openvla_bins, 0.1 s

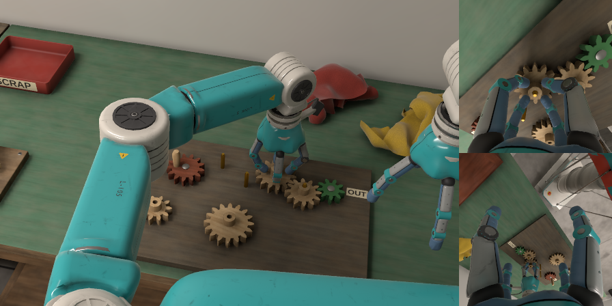R 271 63 799, -4 71 71, -100 -7 2, 126, tips 0 -73 123, 72 0 123, 0 72 123, -72 0 123. L 90 28 1100, -3 70 72, 100 9 -4, 31, tips 0 22 123, 22 0 123, 0 -22 123, -21 0 122. Camera 843, 4 -71 -71

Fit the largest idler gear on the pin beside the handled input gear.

128 128 128 128 128 128 255 128 128 128 128 128 128 128 128 128 128 128 128 125 124 120 128 128 128 67 128 128 128 128 128 128 128 127 128 128 128 128
